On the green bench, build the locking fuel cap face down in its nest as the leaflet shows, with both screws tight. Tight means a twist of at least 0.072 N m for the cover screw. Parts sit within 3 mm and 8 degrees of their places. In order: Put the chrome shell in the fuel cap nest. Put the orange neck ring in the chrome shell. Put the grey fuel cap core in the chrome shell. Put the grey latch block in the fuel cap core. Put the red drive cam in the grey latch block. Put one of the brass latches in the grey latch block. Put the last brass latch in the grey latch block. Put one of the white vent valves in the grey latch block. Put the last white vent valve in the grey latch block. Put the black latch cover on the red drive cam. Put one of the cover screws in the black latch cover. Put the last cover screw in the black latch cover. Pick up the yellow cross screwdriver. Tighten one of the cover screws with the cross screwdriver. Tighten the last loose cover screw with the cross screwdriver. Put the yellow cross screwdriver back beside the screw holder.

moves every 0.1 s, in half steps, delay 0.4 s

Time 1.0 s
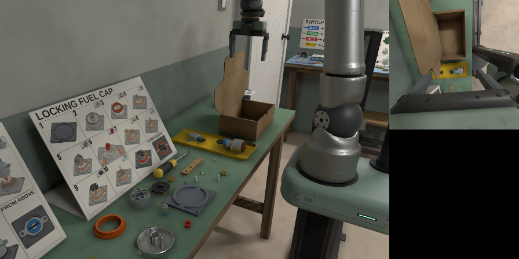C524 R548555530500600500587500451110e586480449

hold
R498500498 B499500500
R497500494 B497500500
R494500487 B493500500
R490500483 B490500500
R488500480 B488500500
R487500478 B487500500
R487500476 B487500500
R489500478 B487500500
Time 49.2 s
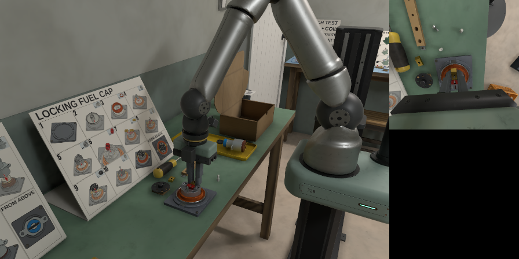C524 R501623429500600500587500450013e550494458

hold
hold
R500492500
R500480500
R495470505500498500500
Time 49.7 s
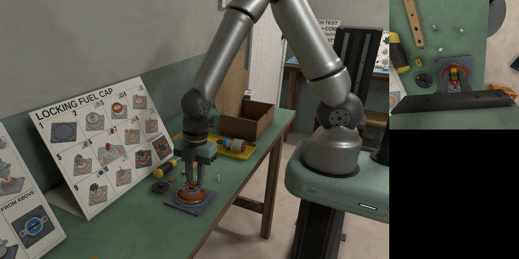C524 R501623429500600500587500450021e549494458

R486466516500496500500
R470478533500490500500
R453500551500482500500e481520542
R442516563500478500500
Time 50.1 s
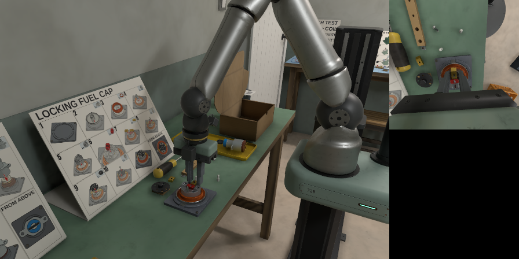C524 R501622429500600500587500450020e551493458

R441522565500478500500
R453526553500482500500
R468532534500488500500
R484532518
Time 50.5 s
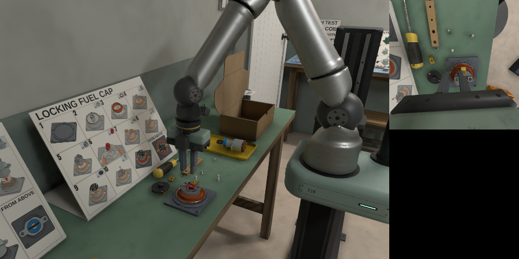C524 R495617436500600500590500457020e552493463

R493526505
R498516502
hold
hold
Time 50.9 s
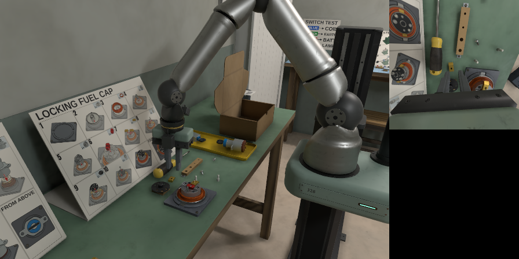C524 R484623448500600500595500469020e544501472

hold
hold
hold
hold
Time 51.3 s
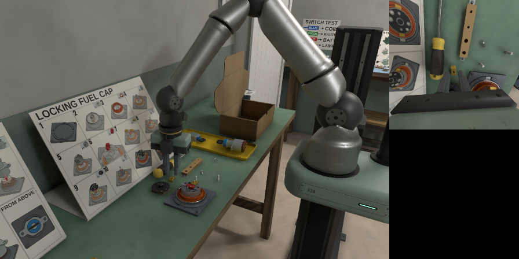C524 R483627449500600500595500470020e542503472

hold
R500514500
R500526500
R500528500
R500520500
R500510500
hold
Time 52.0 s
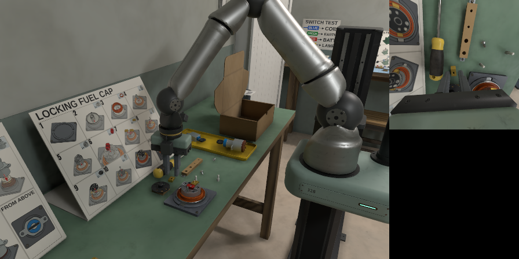C524 R484629449500600500595500470020e541503472

R500500500
R500500500500500500480
hold
hold
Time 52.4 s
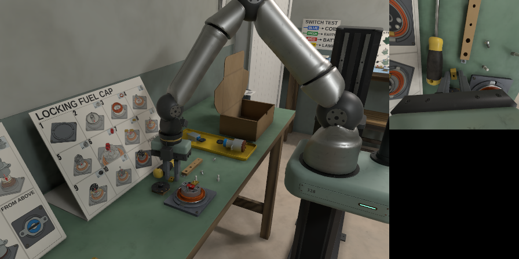C524 R483632449500600500595500470020e539506472

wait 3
R500486500
R500470500500502500500
R502462496500514500500
R503464490500528500500
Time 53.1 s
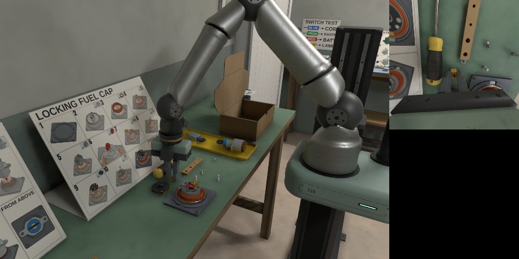C524 R484632449500600500595500470013e539506472

R506474485500544500500e517482480
R508484483500558500500e511486475
R508490481500566500500
R508490481500566500500
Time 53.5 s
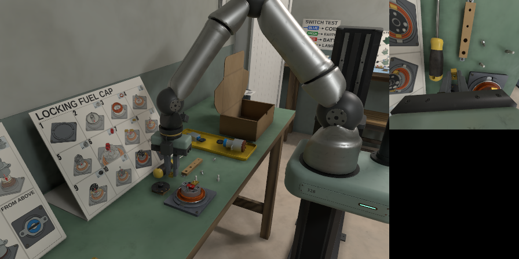C524 R484627448500600500594500466013e542503471

R508492481500564500500
R506490481500566500500
R508490481500566498500
R508490481500564500500
